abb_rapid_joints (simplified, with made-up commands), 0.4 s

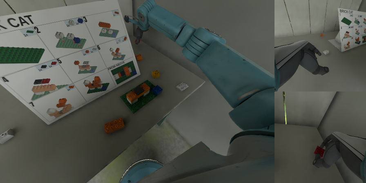R joints 107 27 -68 49 49 -69 61, 833 -301 29, 13 19 -97, 82 -58 0, 16, tips 17 25 107, 17 66 108, 6 45 63. L joints 101 131 -81 123 145 -52 -6, 379 414 93, 6 -70 -71, -100 -9 0, 34, tips 15 -13 124, 15 -80 125, 6 -44 74. Torso joints 55. Base. Camera 263 -31 339, 53 -25 -81, -43 -90 0
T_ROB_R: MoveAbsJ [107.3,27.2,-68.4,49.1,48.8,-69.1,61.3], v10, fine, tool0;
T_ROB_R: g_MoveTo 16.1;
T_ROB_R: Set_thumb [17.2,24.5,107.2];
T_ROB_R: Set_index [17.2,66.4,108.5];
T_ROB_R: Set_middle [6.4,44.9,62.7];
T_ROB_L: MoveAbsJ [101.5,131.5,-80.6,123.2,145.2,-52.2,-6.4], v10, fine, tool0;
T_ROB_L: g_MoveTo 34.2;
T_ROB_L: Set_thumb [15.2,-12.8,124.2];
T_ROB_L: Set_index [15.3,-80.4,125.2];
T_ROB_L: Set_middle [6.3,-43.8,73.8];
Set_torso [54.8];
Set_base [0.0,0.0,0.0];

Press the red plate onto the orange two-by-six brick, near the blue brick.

T_ROB_R: MoveAbsJ [107.6,26.9,-68.3,48.8,48.9,-69.4,61.1], v10, fine, tool0;
T_ROB_R: g_MoveTo 1.0;
T_ROB_R: Set_thumb [16.1,27.8,104.7];
T_ROB_R: Set_index [18.4,58.7,105.6];
T_ROB_R: Set_middle [6.4,44.9,62.9];
T_ROB_L: g_MoveTo 33.8;
T_ROB_L: Set_thumb [15.6,-12.7,124.2];
T_ROB_L: Set_index [15.4,-79.8,125.2];
